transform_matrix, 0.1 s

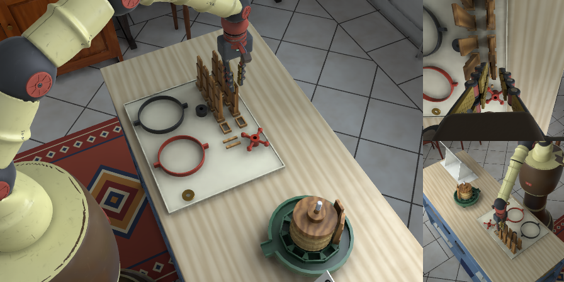R 746 91 156, -1 0 -100, 96 -26 -1, 22. Base. Camera 127 -645 1163, 34 48 -81, 78 -62 -5
matrix: 0.264 0.965 -0.008 0.746 0.965 -0.264 -0.004 0.091 -0.005 -0.006 -1.000 0.156; gripper: 0.022
base: 0.000 0.000 0.000

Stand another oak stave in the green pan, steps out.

matrix: 0.260 0.965 0.001 0.746 0.965 -0.260 0.000 0.091 0.000 0.001 -1.000 0.149; gripper: 0.000
